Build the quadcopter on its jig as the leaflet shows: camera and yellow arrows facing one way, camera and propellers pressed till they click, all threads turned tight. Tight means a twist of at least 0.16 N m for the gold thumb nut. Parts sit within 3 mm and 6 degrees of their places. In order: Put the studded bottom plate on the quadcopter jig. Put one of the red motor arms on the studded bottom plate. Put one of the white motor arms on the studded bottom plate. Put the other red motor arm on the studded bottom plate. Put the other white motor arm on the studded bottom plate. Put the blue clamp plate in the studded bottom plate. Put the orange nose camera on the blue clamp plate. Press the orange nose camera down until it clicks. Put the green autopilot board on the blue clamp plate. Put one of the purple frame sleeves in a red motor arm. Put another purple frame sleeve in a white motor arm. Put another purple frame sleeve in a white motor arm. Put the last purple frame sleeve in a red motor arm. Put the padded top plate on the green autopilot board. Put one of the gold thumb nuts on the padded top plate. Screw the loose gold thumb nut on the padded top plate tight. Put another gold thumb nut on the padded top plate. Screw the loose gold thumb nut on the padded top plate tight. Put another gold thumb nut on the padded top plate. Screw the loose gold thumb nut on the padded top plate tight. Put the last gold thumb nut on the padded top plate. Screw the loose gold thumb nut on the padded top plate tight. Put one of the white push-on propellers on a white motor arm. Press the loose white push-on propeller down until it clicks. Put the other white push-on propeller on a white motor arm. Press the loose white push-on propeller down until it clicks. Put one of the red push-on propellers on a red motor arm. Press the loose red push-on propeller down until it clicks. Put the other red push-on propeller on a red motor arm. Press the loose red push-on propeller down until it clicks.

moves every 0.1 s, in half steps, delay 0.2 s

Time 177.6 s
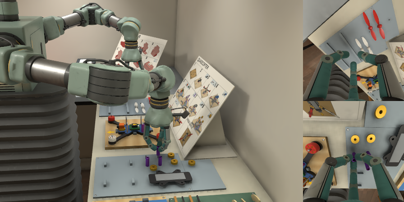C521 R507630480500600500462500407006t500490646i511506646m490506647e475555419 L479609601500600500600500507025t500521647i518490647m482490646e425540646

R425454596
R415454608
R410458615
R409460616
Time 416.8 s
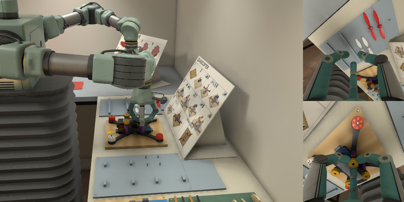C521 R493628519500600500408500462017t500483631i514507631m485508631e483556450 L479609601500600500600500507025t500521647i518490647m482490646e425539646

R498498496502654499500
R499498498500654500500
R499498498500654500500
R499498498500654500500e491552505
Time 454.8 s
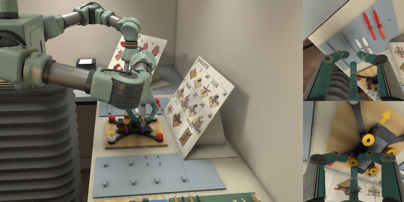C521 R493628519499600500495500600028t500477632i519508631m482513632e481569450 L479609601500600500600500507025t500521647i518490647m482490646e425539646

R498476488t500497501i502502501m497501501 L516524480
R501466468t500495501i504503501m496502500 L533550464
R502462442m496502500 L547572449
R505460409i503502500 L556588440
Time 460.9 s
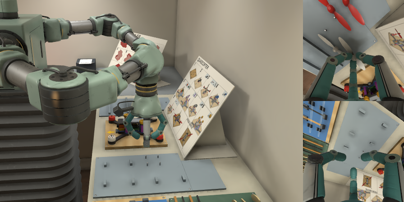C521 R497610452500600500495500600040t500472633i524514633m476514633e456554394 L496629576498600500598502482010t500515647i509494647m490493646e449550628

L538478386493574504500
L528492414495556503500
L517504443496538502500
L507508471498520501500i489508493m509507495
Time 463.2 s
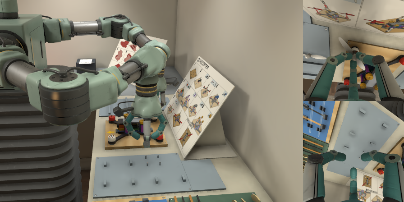C521 R497610452500600500495500600040t500472633i524514633m476514633e456554394 L504627551493600498574504433010t500515647i509494647m489493646e464549604

hold
Li492507495
hold
hold
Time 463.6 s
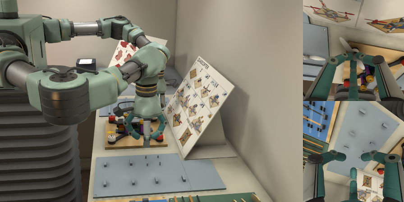C521 R497610451500600500495500600040t500472633i524514633m476514633e456554394 L504629551494600498574504433008t500515647i508495646m490494646e464550604

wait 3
Lm508508494
hold
hold
Lt500494497i495504497m505505497
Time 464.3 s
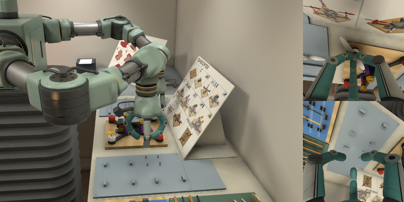C521 R497610452500600500495500600040t500472633i524514633m476514633e456554394 L504629551493600498574504433009t500516647i508495646m490493646e464550604

Lt500499500i499500500m501500500
Lt500501500i501499500m499499500
Lt500502500i502499500m498499500
Lt500504499i503499499m497498499
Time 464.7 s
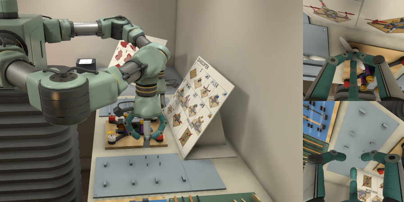C521 R497610452500600500495500600040t500472633i524514633m476514633e456554394 L504629551493600498574504433010t500516647i509495647m489493646e464550604

Lt500507500i509495500m494497500
Lt500504499m494497500
Lt500501500
hold
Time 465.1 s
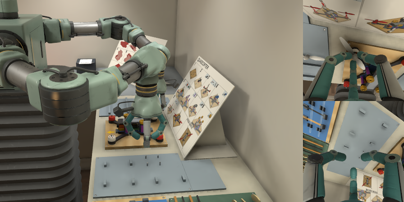C521 R497610452500600500495500600040t500472633i524514633m476514633e456554394 L504629551493600498574504433018t500521647i512493646m486491646e464550604

Li501500500
L496492502
L496478502
L496468502500500496500
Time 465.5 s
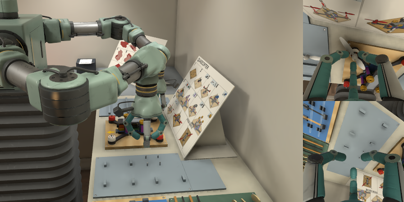C521 R497610452500600500495500600040t500472633i524514633m476514633e456554394 L504629551493600498574504433027t500522647i519489647m482489646e464550604

L497466499501500490500
L498474496504500486500
L498482496
hold
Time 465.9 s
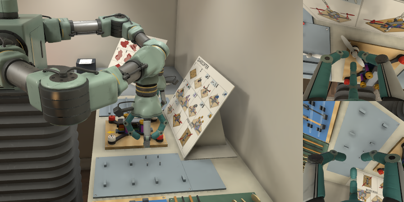C521 R497610452500600500495500600040t500472633i524514633m476514633e456554394 L504625551496600499574502433027t500522647i519489647m482489646e463548605

L497496499501500497500
Lt500494500i495503500m503502501
hold
Lt500494500i495503500m504503500
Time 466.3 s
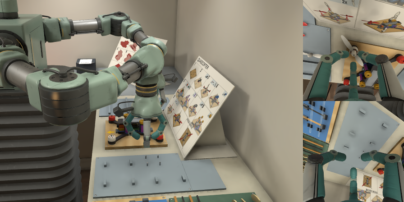C521 R497610451500600500495500600040t500472633i524514633m476514633e456554394 L504624551500600500574500433027t500522647i519489647m482489646e463546605

Lt500494500i495503500m505503500
Lt500494500i495503500m505503500
Lt500494500i495503500m505503500
Lt500494500i495503500m505503500
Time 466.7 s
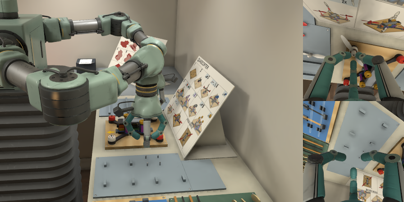C521 R497610452500600500495500600040t500472633i524514633m476514633e456554394 L504624551500600500574500433013t500514647i513493647m486492647e463546605

Lt500494500i495503500m505503500
Li494503499m505503499
Lt500498499i497502499
Lt500494497i493504496m506504496
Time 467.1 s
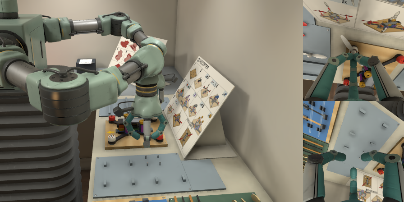C521 R497610452500600500495500600040t500472633i524514633m476514633e456554394 L504624551500600500574500433001t500507647i508496648m492495647e463546605

L497504504m506504497
L497510504
L497520504
L496526502
L498530501
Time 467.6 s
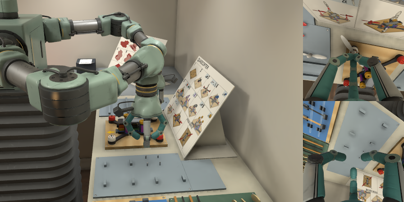C521 R497610452500600500495500600040t500472633i524514633m476514633e456554394 L504625551500600500574500433000t500506647i506496647m493496647e463546605

L496532502t500493497i491506495m508505495
hold
hold
hold
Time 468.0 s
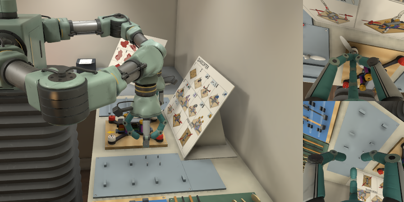C521 R497610451501600500495500600040t500472633i524514633m476514633e456554394 L505627551501600500575499433000t500505647i506495647m493495647e463548605

L496508505i492507495
L492486511501498502500t500499498i496505496m504504497
L481462531501484502500t500508500i505500498m496499499
L465442558500468500500t500515500i511495499m490495500
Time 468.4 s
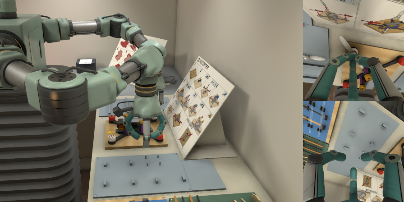C521 R497610451500600500495500600040t500472633i524514633m476514633e456554394 L505627551501600500574499433000t500505647i506494648m493494647e463548605

L447448591500448500500t500514500i512494500m489494501
L433472614500434500500t500509500i509495501
L425508630500426500500
L427532633500424500500
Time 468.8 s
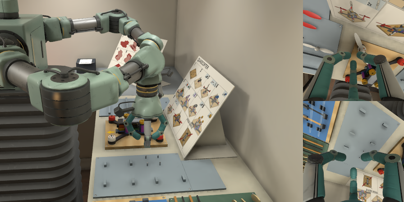C521 R497610452500600500495500600040t500472633i524514633m476514633e456554394 L500620560500600500585500447021t500519646i515491646m485491646e459544612

L431550624500428500500
L438556611501434502500
L450552584501450502500
L465542560501464502500
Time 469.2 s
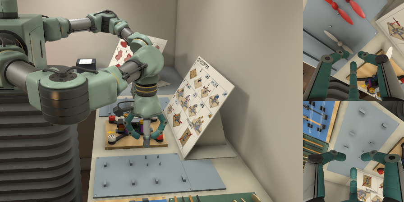C521 R497610452500600500495500600040t500472633i524514633m476514633e456554394 L489625580500600500599500485026t500521646i518490647m482489647e446547630

L480526534
hold
hold
hold
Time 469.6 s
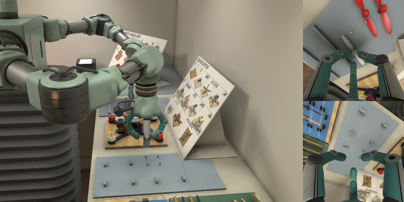C521 R497610452500600500495500600040t500472633i524514633m476514633e456554394 L484632589500600500600500504026t500521646i518490647m482489647e438552638

hold
L497498499
hold
L499498498
hold
L499498498
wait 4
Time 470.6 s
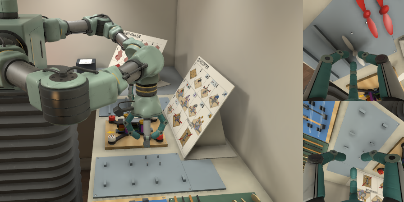C521 R497610452500600500495500600040t500472633i524514633m476514633e456554394 L484632589499600501600500505026t500521646i518490647m482489647e438552638

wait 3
L499512498499500498500
L500524496
L500532496
L501530497e508512493
L500520500
hold
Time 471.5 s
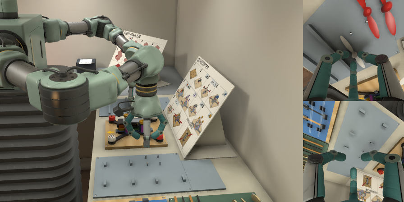C521 R497610452500600500495500600040t500472633i524514633m476514633e456554394 L484636589500600500600500504026t500521646i518490647m482489647e438554638

hold
Lt500496500i496502500m504503500
L497498499m505503500
Lt500496500i496502500m505503500
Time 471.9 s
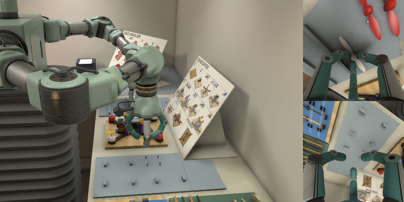C521 R497610452500600500495500600040t500472633i524514633m476514633e456554394 L484638589500600500600500505026t500521646i518490647m482489647e439555637

Lt500496500i495503500m505503499
Lt500496500m505503499
Lt500501500i495503500m505503500
Li495503500m504503500
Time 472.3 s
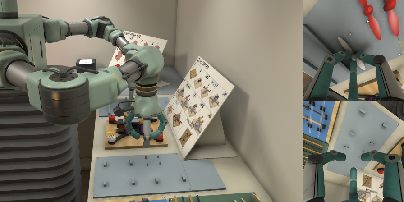C521 R497610452500600500495500600040t500472633i524514633m476514633e456554394 L484638589500600500600500505015t500516647i513492647m488492647e439555637

Li495504499m500501499
Lt500496499i497502498m503502498
Lt500492497i494503496m507504496
Lt500489496i491505494m512506494
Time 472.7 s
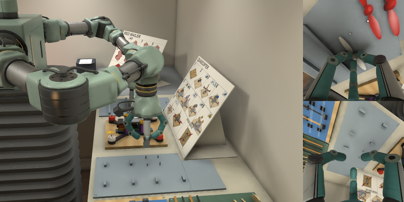C521 R497610452500600500495500600040t500472633i524514633m476514633e456554394 L484638589500600500600500505012t500518647i510495648m489494647e439555637

Li490506493m512507493
Li490507494m511508494
Lm510508494
hold
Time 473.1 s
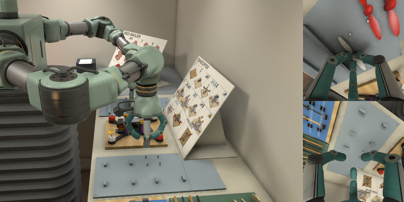C521 R497610452500600500495500600040t500472633i524514633m476514633e456554394 L484638589500600500600500505009t500516647i509494646m491493646e439555637

hold
L497480499
L495462496
L493446474500506500500
L487440450500512500500
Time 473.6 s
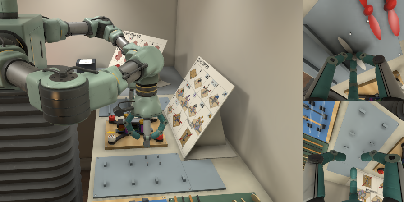C521 R497610452500600500495500600040t500472633i524514633m476514633e456554394 L484638589500600500600500505009t500516647i509494646m491494647e439555637

L480440413498522501500
L473440385499530503500
L468444362498536505500
L467448352500538504500
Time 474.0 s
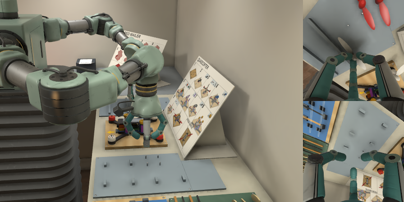C521 R497610452500600500495500600040t500472633i524514633m476514633e456554394 L483629583500600500600500500009t500516647i509494646m491494647e441550636

L465456348497538504500t500490495i491507494m509508494
L464462346497540504500
L463466345497540504500
L463470345497540504500
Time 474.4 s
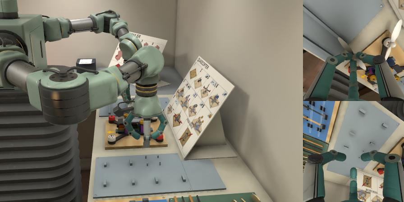C521 R497610452500600500495500600040t500472633i524514633m476514633e456554394 L478621561498600500598502480009t500516647i509494646m491494647e452546624

L463476345497540504500
L463484345497540504500
L465494344496540502500i492508495m509508494
L464506346496540502500
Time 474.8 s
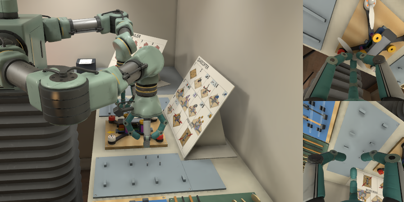C521 R497610452500600500495500600040t500472633i524514633m476514633e456554394 L473617536496600500591504460009t500516647i509494646m491494647e463544605

L468526362495536503500
L471542384496532502500
L480552422496522502500
L487552455
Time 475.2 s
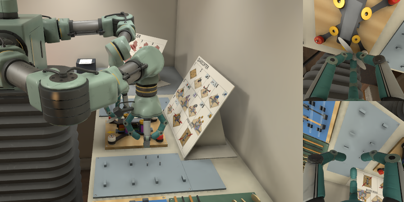C521 R497610451500600500495500600040t500472633i524514633m476514633e456554394 L468617512494600499580504441009t500516647i509494646m491494646e470545582

L493536483
hold
hold
hold
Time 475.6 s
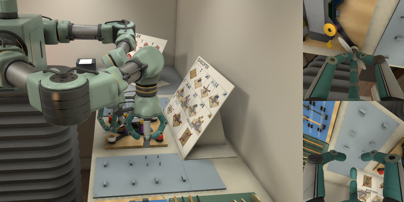C521 R497610451500600500495500600040t500472633i524514633m476514633e456554394 L465625502493600499574505433009t500516647i509495646m491494646e471551571

hold
hold
hold
hold
L498498505
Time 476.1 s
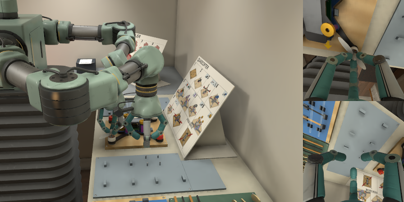C521 R497610451500600500495500600040t500472633i524514633m476514633e456554394 L465626502493600499574504433009t500516647i509495646m491494646e471552571

hold
Lm508509494
hold
hold
hold
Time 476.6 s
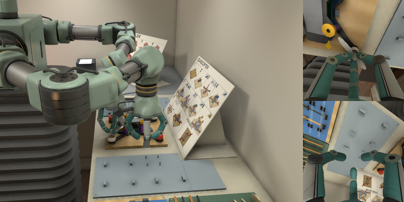C521 R497610452500600500495500600040t500472633i524514633m476514633e456554394 L465626502493600498574504433009t500516647i509495646m491495646e471552572

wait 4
L496498502499502498500i493508495
L494496501499508498500
L492498502498510496500
L495502503
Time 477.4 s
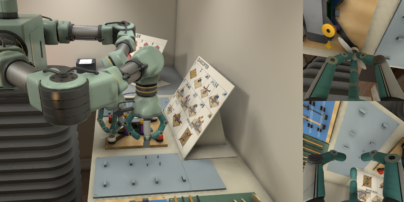C521 R497610452500600500495500600040t500472633i524514633m476514633e456554394 L465626502493600498574504433009t500517647i509495646m491495646e471552572

L495508503
L497510504500502500500
L496510502
L498510501
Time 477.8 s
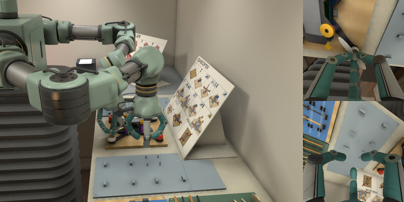C521 R497610452500600500495500600040t500472633i524514633m476514633e456554394 L465627502494600498571503430009t500517647i509495646m491495646e471552572

L498508501
hold
Lm506506496
hold
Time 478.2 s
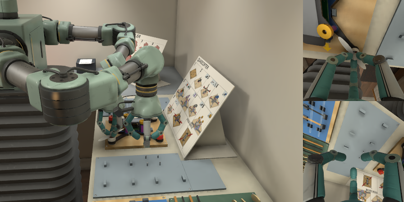C521 R497610452500600500495500600040t500472633i524514633m476514633e456554394 L465629502494600498571503430008t500516646i509496646m491496646e471553571

hold
Lt500494498i496504498m504504498
Lt500499500i499501500m501501500
Lt500501500i501500500m499500500
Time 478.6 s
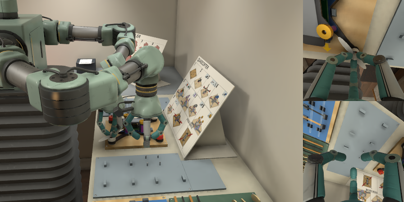C521 R497610452500600500495500600040t500472633i524514633m476514633e456554394 L465629502494600498571503430009t500517647i510495646m491495646e471553571

Lt500502499i502499499m498499499
Lt500503499i503498499m497498499
Lt500507499i509495499m491495499
Lt500506500i508495500m491495500
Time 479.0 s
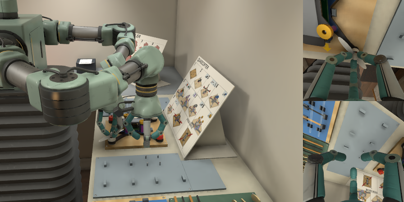C521 R497610452500600500495500600040t500472633i524514633m476514633e456554394 L465629502494600498571503430013t500519647i511494646m489494646e471553572

Lt500501500m493496501
Lm497498501
hold
L496492502
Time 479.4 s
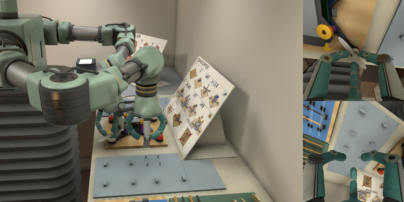C521 R497610452500600500495500600040t500472633i524514633m476514633e456554394 L465629502494600498571503430029t500524646i519490646m481490646e471553572

L496480502
L498470501501500497500
L501466497501500490500
L502472495502500487500
L500482496503500489500
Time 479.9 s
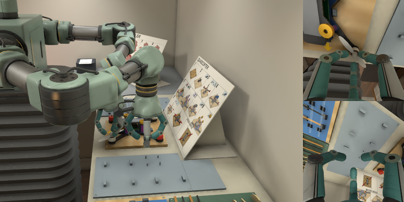C521 R497610452500600500495500600040t500472633i524514633m476514633e456554394 L465627502494600498571503430029t500523646i520489646m480489646e471552572

hold
hold
Lt500496500i496502500m504502500
hold
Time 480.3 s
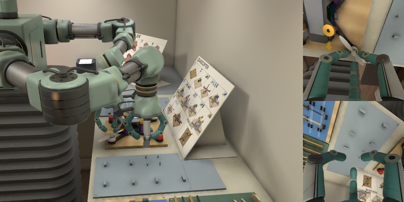C521 R497610451500600500495500600040t500472633i524514633m476514633e456554394 L465624501500600500571500430029t500523646i520489646m480489646e471548570

Lt500496500m504502500
Lt500496500i496502500m504502500
Lt500496500i496502500m504502500
Lt500496500i496502500m504502500
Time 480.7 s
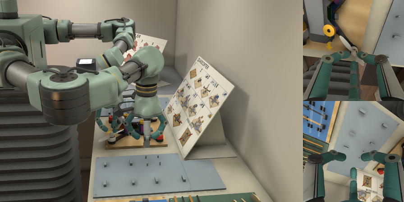C521 R497610452500600500495500600040t500472633i524514633m476514633e456554394 L465624502500600500571500430021t500519646i516491646m484491646e471548569

Lt500496500i496502500m504502500
Lt500496500i496502500m504502500
Lt500496500i496502500m504502500
Lt500496500i496502500m505503500
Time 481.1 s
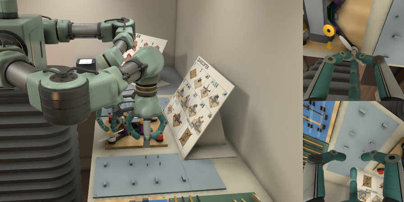C521 R497610452500600500495500600040t500472633i524514633m476514633e456554394 L465624502500600500571500430012t500514646i512493646m488493647e471548569

Lt500496500i496502500m505503500
Lt500496500i496502500m505503500
Lt500496500i495503500
Lt500497499i496502498m505503497
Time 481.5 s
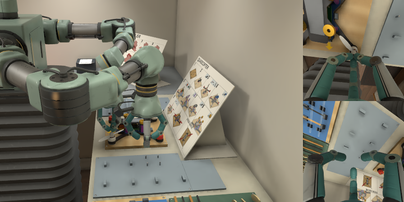C521 R497610452500600500495500600040t500472633i524514633m476514633e456554394 L465624502500600500571500430002t500509646i508495647m493496647e471548569

L498500501t500495498i494503497m507504496
L498504501i494504496
L498510501
L496518502
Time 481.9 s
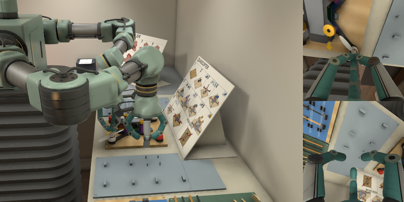C521 R497610452500600500495500600040t500472633i524514633m476514633e456554394 L465624502500600500571500430000t500508647i507496647m494496648e471548569

L496526502i494503497
L496530502
L496532502t500493497i491505496m510506495
hold
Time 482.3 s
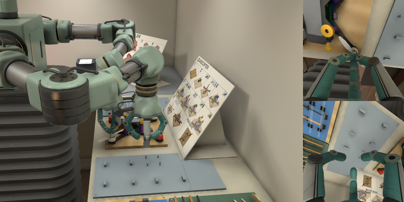C521 R497610452500600500495500600040t500472633i524514633m476514633e456554394 L465626502500600500571500430000t500507647i507497647m494497647e471549569

L498530501i491504496
hold
hold
hold
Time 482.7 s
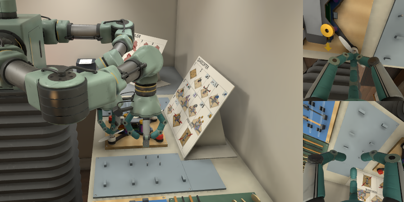C521 R497610452501600500495500600040t500472633i524514633m476514633e456554394 L465626502501600500571499430000t500508647i507497647m494497647e471550569

L500508504
L503486510500498500500t500498497i495502497m505503496
L512456534500492500500t500506499i504497499m496497499
L524430564500484500500t500512499i511493500m489493499
L538422602499474498500t500512500m488493500
L546436630500466500500i509495501
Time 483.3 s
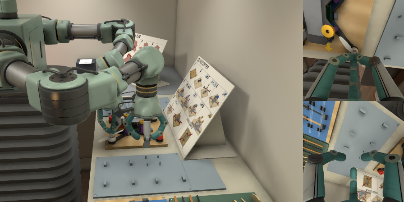C521 R497610451500600500495500600040t500472633i524514633m476514633e456554394 L466625502500600500572500430000t500509646i507497646m494497647e471549570

L556460647500462500500
L561478653500460500500
L565494656500460500500
L562504655500458500500
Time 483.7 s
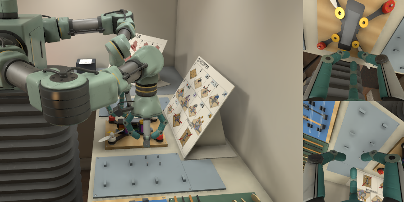C521 R497610452500600500495500600040t500472633i524514633m476514633e456554394 L473615520500600500582500443025t500521646i518490647m483490646e469541588

L560512656500458500500
L560518656500458500500
L560524656502460499500
L560528656502460499500
